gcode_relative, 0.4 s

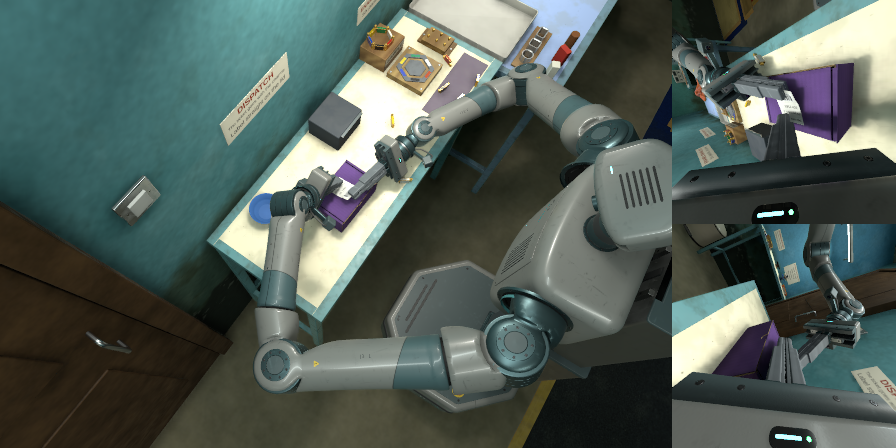R 530 14 940, 23 97 -8, 44 -3 90, 0. L 586 14 943, -5 -71 -71, 5 71 -71, 0. Base. Camera 312 482 2083, 17 -30 -94, -84 -54 2

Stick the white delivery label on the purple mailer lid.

T1 G91 G1 X0.0 Y0.0 Z0.0 A0.0 B0.0 C0.0 S0.0
T2 G91 G1 X-0.4 Y0.5 Z-9.4
